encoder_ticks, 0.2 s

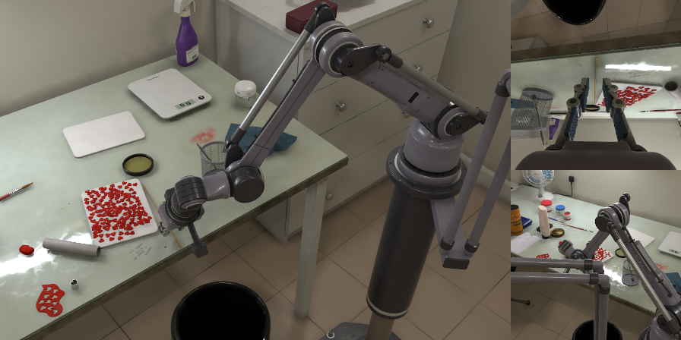R joints -26 55 147 -31 85 81, 531 124 36, 30 -42 -86, 81 59 0, 24. Camera 282 922 917, 7 -75 -66, -99 -11 2
1754,2670,3721,1699,3016,2973,24

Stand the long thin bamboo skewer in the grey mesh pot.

1755,2671,3723,1700,3015,2971,24
